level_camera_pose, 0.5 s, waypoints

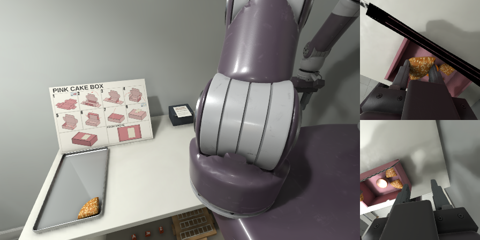R 479 351 664, 0 100 0, 100 1 7, 50. L 217 434 606, -7 99 11, 83 0 55, 45. Base. Camera 1418, 0 53 85, 100 1 0
R620588416500600500600501507050 L554608402493599511583500555045 B500500500

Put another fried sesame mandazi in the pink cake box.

R620588416500600500600500507050 L554609402492599511583500555045
